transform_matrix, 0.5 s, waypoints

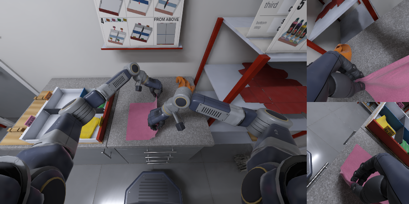R 368 -22 87, 2 -10 -100, -9 99 -10, 0, tips 17 43 122, 23 56 125, 6 53 124, -10 43 56, -22 41 51. L 585 -22 89, 1 -9 -100, -10 99 -9, 0, tips 15 -41 125, 23 -52 126, 5 -49 126, -10 -43 56, -22 -42 51. Base. Head 0 52. Camera 110 -1 635, 61 0 -79, 0 -100 0
right matrix: -0.996 -0.087 0.016 0.368 -0.088 0.991 -0.098 -0.022 -0.008 -0.099 -0.995 0.087; gripper: 0.000; thumb: 0.017 0.043 0.122; index: 0.023 0.056 0.125; middle: 0.006 0.053 0.124; ring: -0.010 0.043 0.056; little: -0.022 0.041 0.051
left matrix: -0.995 -0.101 0.005 0.585 -0.101 0.991 -0.090 -0.022 0.004 -0.090 -0.996 0.089; gripper: 0.000; thumb: 0.015 -0.041 0.125; index: 0.023 -0.052 0.126; middle: 0.005 -0.049 0.126; ring: -0.010 -0.043 0.056; little: -0.022 -0.042 0.051
base: 0.000 0.000 0.000
head: 0.000 0.908

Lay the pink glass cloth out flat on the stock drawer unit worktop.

right matrix: -0.996 -0.089 0.007 0.367 -0.089 0.993 -0.077 -0.079 0.000 -0.077 -0.997 0.047; thumb: 0.017 0.057 0.116; index: 0.021 0.046 0.121; middle: 0.006 0.048 0.120; ring: -0.011 0.042 0.056; little: -0.021 0.041 0.051
left matrix: -0.995 -0.100 0.006 0.585 -0.100 0.993 -0.069 -0.078 0.001 -0.069 -0.998 0.049; thumb: 0.017 -0.065 0.116; index: 0.020 -0.040 0.121; middle: 0.005 -0.038 0.119; ring: -0.010 -0.044 0.056
